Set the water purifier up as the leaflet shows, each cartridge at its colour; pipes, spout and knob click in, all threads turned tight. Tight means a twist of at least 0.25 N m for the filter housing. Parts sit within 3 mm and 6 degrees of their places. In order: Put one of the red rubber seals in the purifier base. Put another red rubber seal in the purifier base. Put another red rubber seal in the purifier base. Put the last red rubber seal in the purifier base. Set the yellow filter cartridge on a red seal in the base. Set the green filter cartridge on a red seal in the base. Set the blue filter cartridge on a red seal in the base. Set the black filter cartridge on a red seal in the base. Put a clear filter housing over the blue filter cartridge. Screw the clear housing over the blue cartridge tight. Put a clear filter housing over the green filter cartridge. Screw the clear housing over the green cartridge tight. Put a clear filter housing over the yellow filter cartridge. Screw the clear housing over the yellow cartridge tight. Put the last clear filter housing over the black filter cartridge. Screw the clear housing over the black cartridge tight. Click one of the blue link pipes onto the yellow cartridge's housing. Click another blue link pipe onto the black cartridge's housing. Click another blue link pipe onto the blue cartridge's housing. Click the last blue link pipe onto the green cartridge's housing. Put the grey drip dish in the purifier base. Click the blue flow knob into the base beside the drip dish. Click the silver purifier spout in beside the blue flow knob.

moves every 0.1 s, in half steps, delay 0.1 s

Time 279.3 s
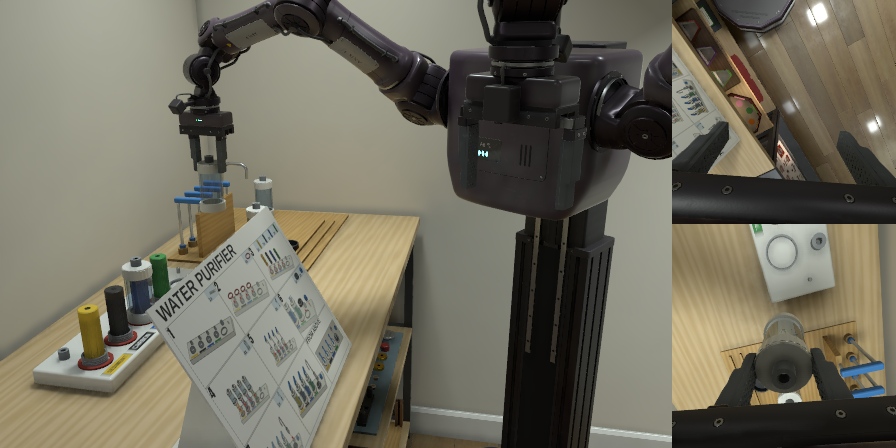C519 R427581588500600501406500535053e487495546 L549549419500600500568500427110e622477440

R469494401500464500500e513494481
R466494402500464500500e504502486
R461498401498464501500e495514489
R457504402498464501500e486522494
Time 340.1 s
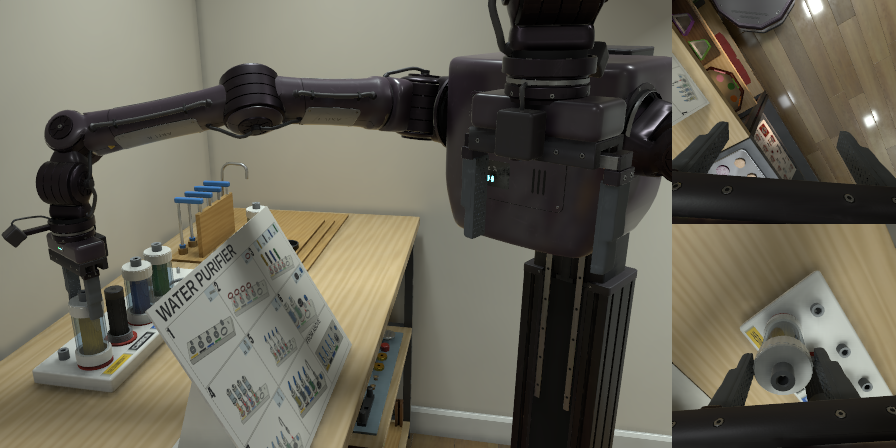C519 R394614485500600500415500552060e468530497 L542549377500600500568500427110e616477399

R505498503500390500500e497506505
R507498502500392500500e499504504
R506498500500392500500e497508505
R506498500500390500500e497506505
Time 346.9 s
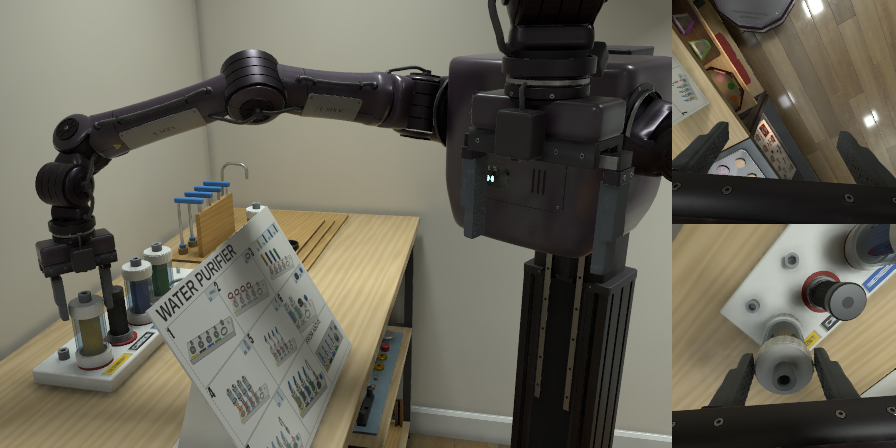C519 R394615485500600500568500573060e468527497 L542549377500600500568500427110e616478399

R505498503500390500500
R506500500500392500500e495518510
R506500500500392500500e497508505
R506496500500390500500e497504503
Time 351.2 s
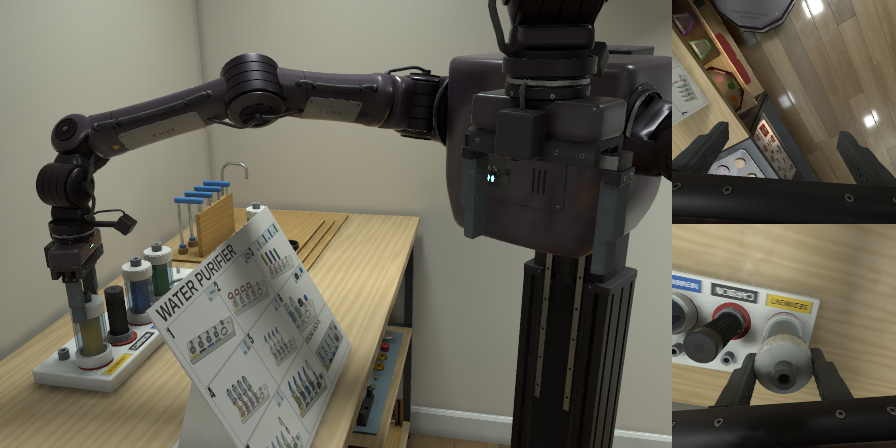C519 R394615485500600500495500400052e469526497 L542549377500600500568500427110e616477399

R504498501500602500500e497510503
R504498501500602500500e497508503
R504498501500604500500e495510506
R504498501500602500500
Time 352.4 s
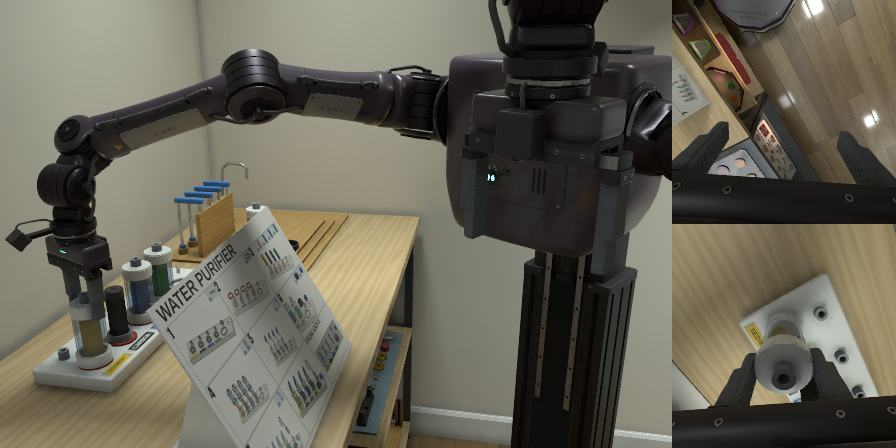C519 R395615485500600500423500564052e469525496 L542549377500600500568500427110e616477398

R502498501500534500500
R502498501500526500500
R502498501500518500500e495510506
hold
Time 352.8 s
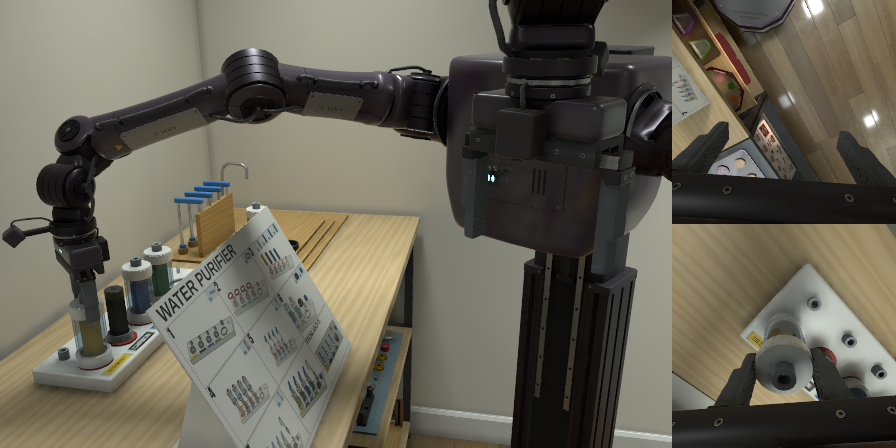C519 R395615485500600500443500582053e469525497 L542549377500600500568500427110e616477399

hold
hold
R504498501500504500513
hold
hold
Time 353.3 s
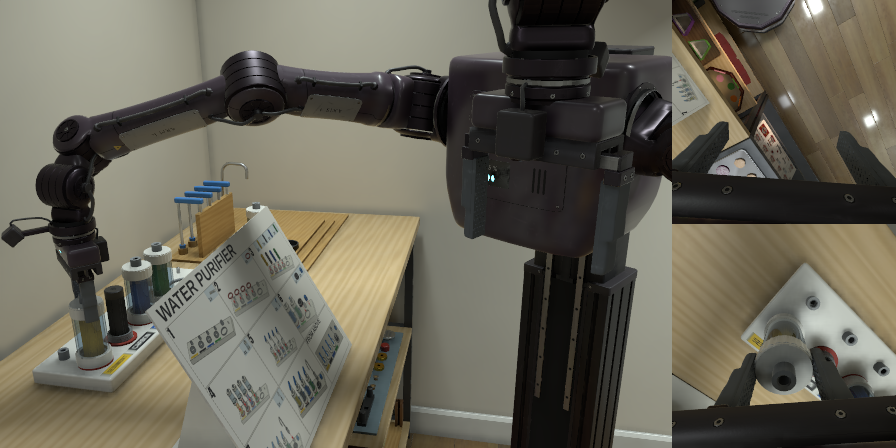C519 R395615485501600500444500583053e469526497 L542549377500600500568500427110e616477398

hold
hold
hold
R504484501
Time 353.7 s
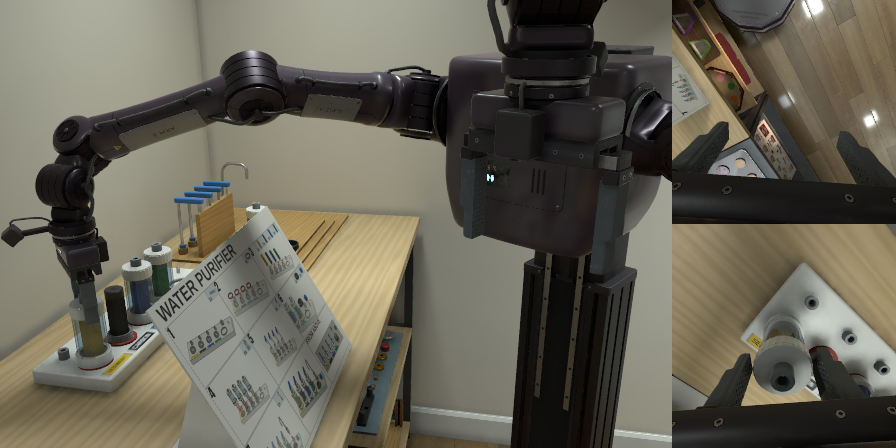C519 R394615485501600500445500584066e469526497 L542549377500600500568500427110e616477398

R504462501
R506440506
R510426512
R519428536500494500500
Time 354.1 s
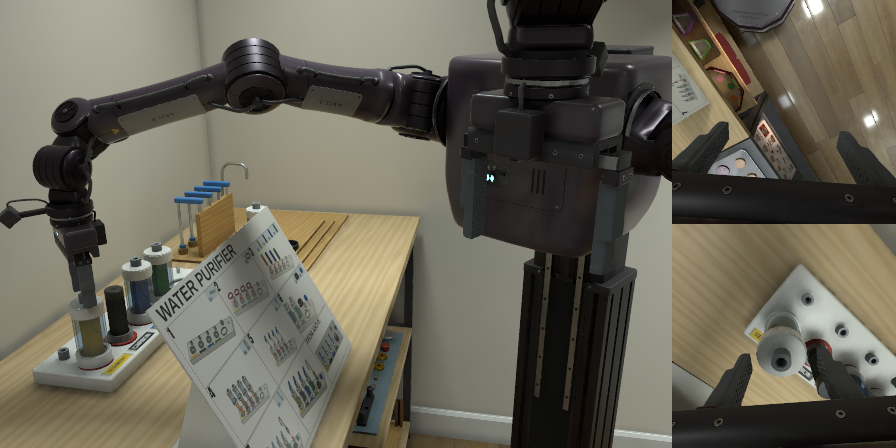C519 R395606486500600500445500584066e469521497 L542549377500600500568500427110e616477399

R529446568500490500500
R539466593500488500500
R539482601500486500500
R540492605500486500500e508482500
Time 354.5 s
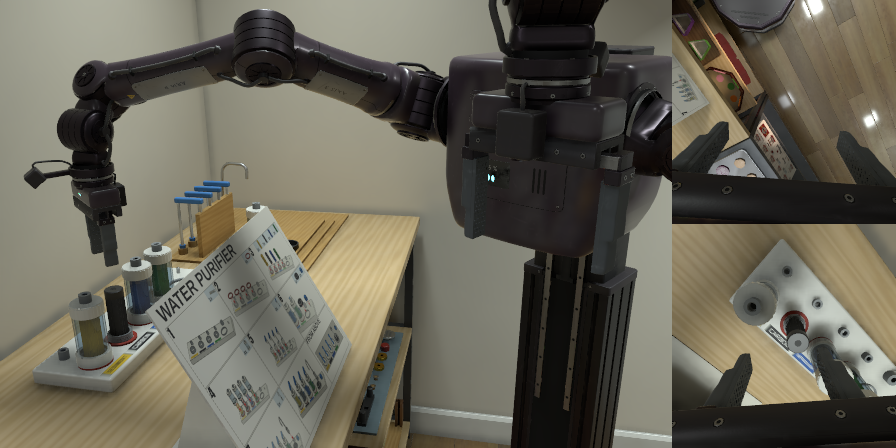C519 R402596505500600500438500578066e475510494 L542549377500600500568500427110e616477399

R540496605500486500500e505478511
R540500605502486499503e499482519
R540500605502486499500
R540500605502486499500
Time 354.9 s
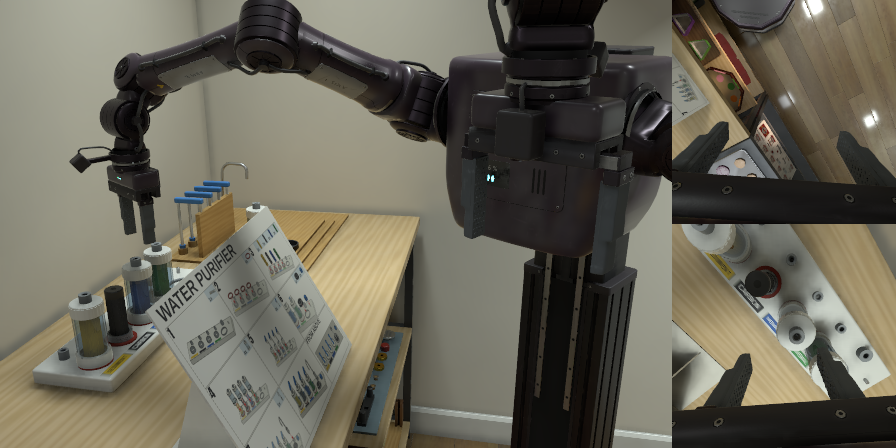C519 R410596528500600500430500571066e476506497 L542549377500600500568500427110e616478399

R538500604500486500500e488498531
R538500604500486500500e488490543
R540500605500486500500e486496544
R540500605502486499500
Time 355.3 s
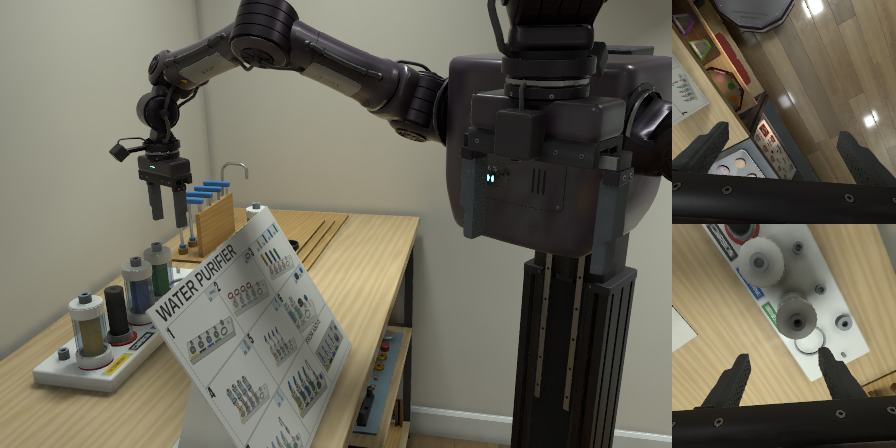C519 R418596551500600500422500563069e473505505 L542549377500600500568500427110e616477398

R540498603502486499500e486502550
R540500603500486500500e489494562
R540502603500486500500e489502566
R540502603500486500500
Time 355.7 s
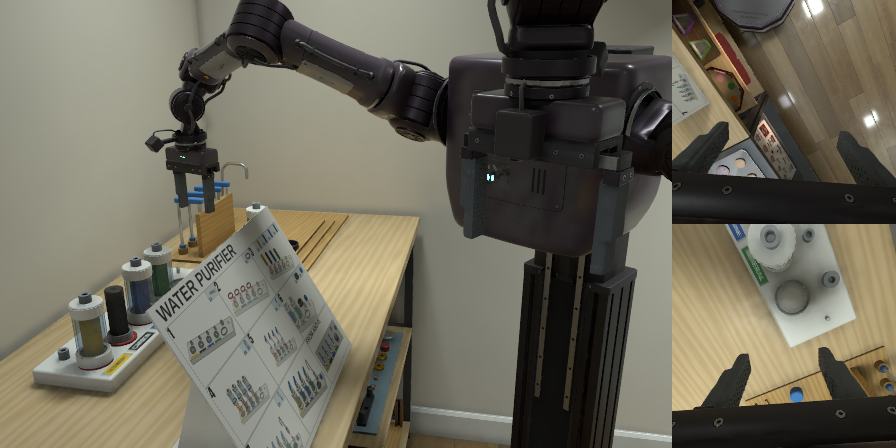C519 R425596572500600500417500555069e471505514 L542549377500600500568500427110e615477398

R540502603500486500500
R538502605500486500500e498508576
R540504603502486499500e506502582
R540506603501486502500e508510581
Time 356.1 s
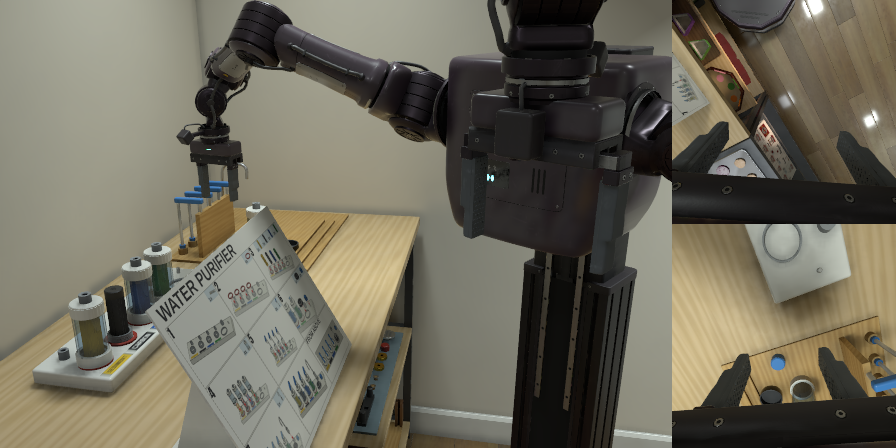C519 R434598597501600500410501544069e470507535 L542549377500600500568500427110e615478398

R540508603501486502500e508522583
R538512604500486500500e516526587
R537514602500486500500e527522590
R537520593500488500500e532524584
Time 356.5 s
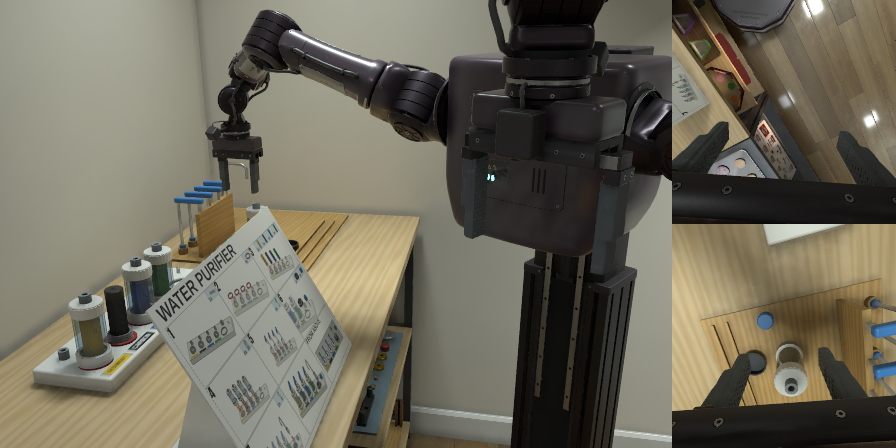C519 R441600618500600500407501536069e472511550 L542549377500600500568500427110e615478398

R532526578501490502500
R521528556502492501500
R511528528
R505520509
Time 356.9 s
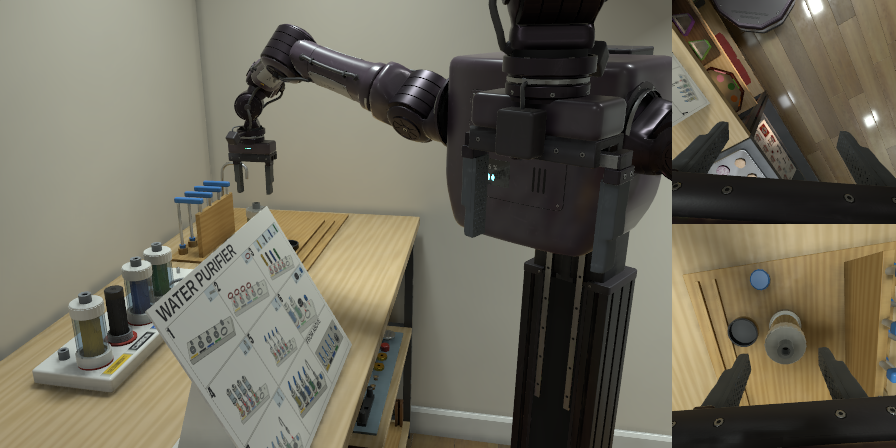C519 R446606633500600500404500529069e478517566 L542549377500600500568500427110e615478398

hold
hold
hold
hold
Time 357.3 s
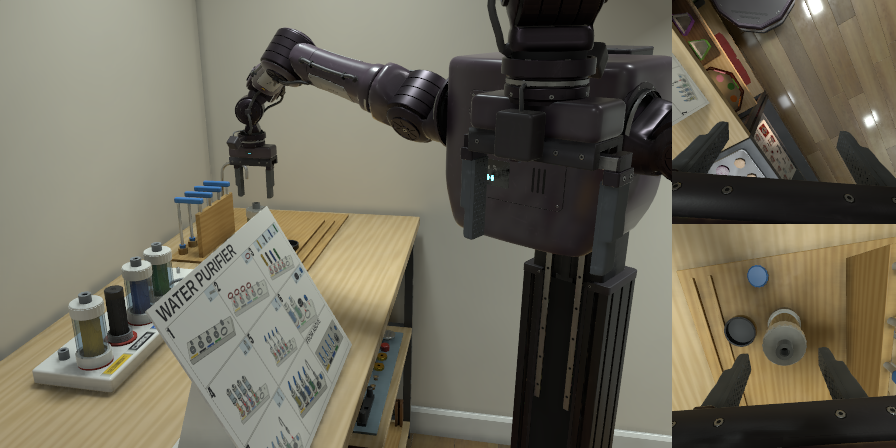C519 R447608633500600500404500529069e478519567 L542549377500600500568500427110e615478398

R502510501
R502522501
R504532499
R502538499
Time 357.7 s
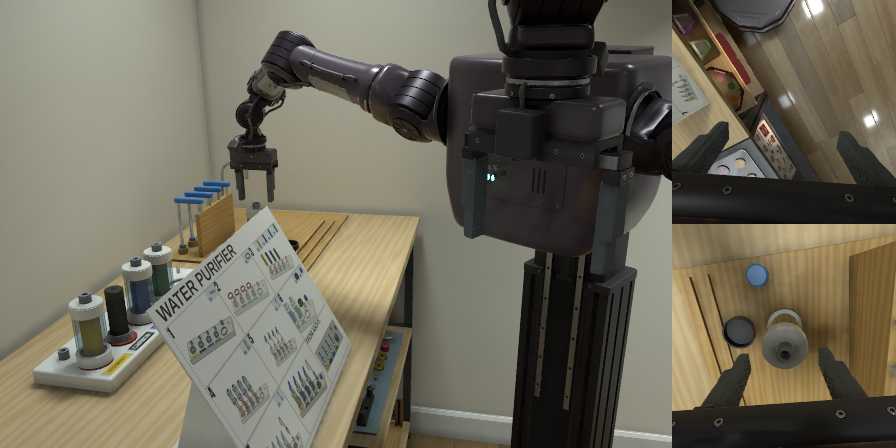C519 R447613633500600500404500529069e478521568 L542549377500600500568500427110e615478398

R502536501
R502530501
R502522499
R504516499
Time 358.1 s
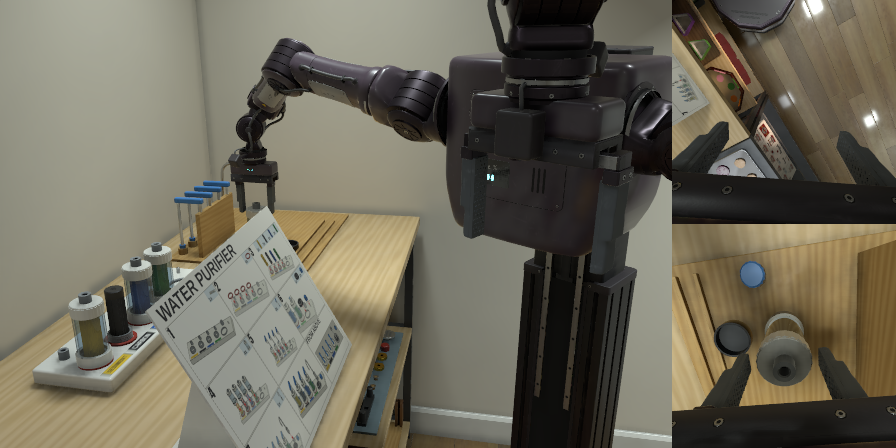C519 R447620634500600500404500529069e478524569 L542549377500600500568500427110e615478398

hold
hold
hold
R502498499500500500460
R502498499500500500460
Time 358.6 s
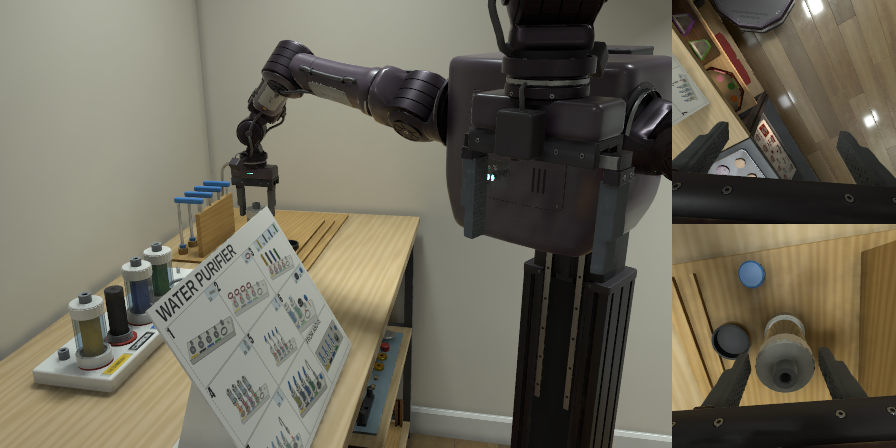C519 R447621634500600500404500529069e478525569 L542549377500600500568500427110e615478398

R502498499500500500460
R504498499498500501460
R504498499498500501460
R504498499500500500490
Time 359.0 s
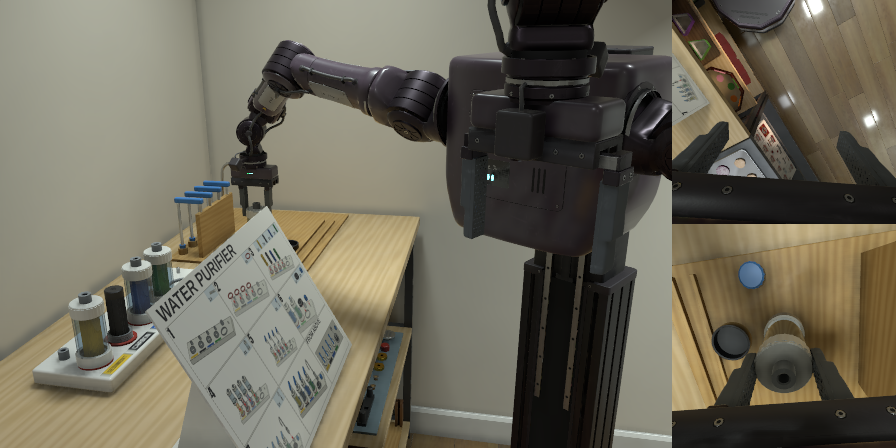C519 R447621633500600500404500529053e478525570 L542549377500600500568500427110e615478398

R502498499500500500490
R502498499500500500490
hold
hold
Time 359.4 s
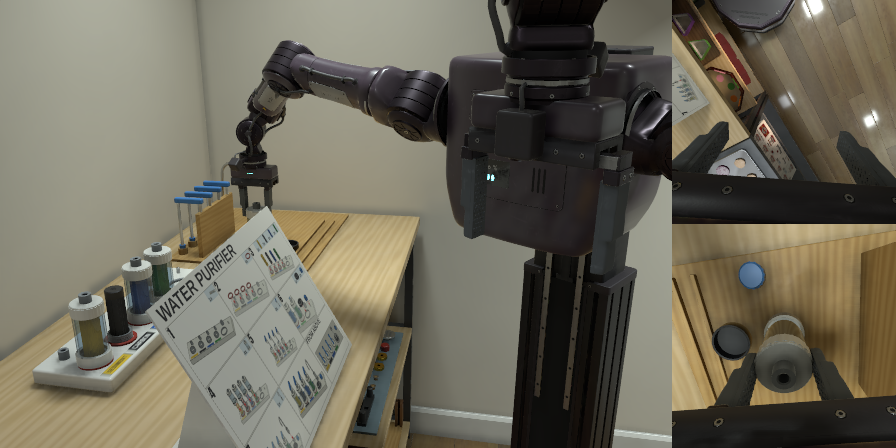C519 R447621633500600500404500529053e478525570 L542549377500600500568500427110e615478398

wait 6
R502498499
hold
hold
R501478498501498502500
R499456490501496502500
R489442464500488500500
R480438435500478500500
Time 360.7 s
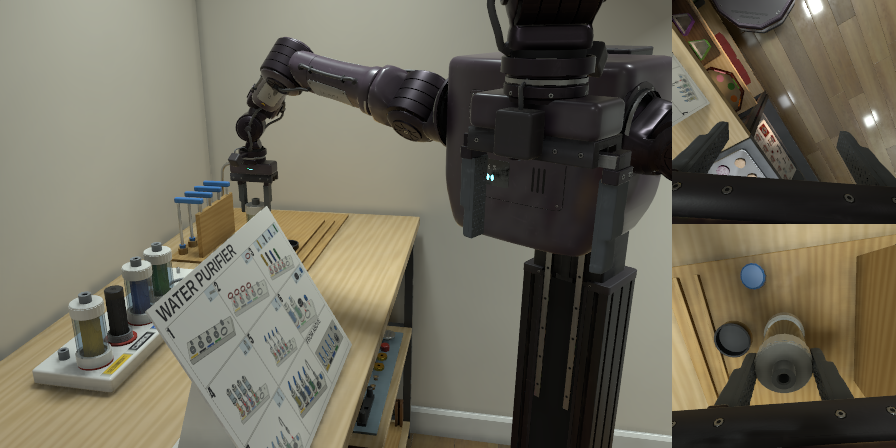C519 R446616632500600500404500526053e476520565 L542549377500600500568500427110e615478398

R473440416500470500500
R471446411499468498500
R470452409499466498500
R470456409498466501500
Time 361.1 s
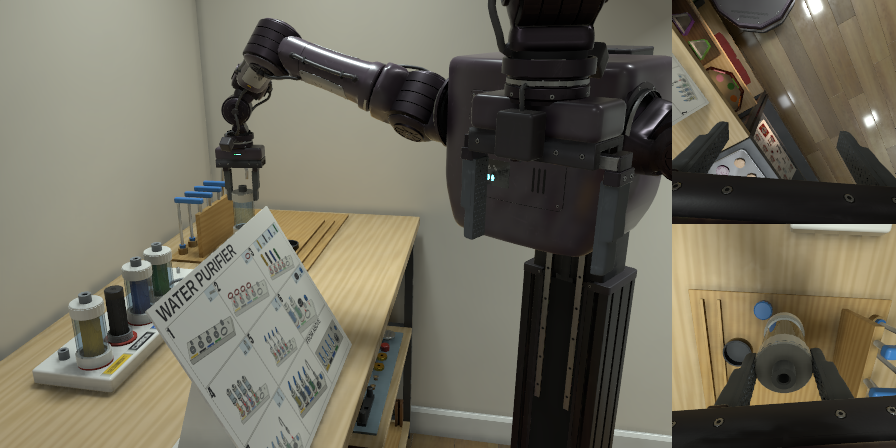C519 R439603613500600501400500504053e470512546 L542549377500600500568500427110e615478398

R468458407498466501500e499462427
R467460405499466498500e508456431
R469460405500466500500
R469460405500466500500
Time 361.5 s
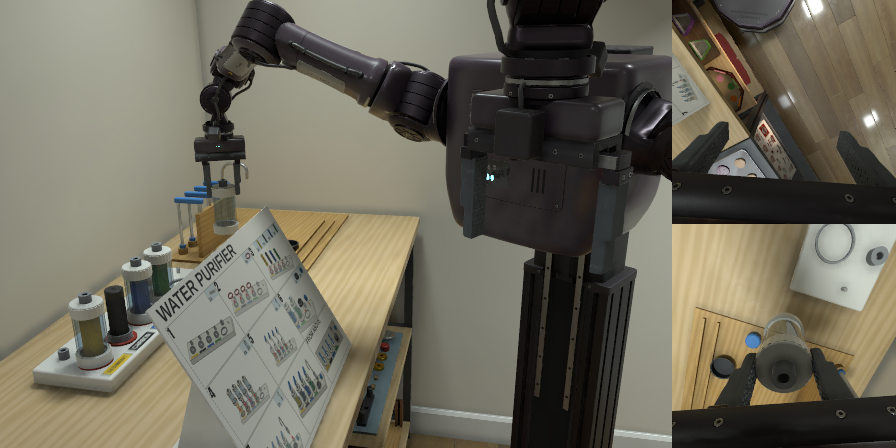C519 R432596595500600500402500481053e470505533 L542549377500600500568500427110e615478398

R467462405500466500500e516470443
R467464404498466501500e523466451
R469464405498466501500e518478451
R469464405500466500500e518480455
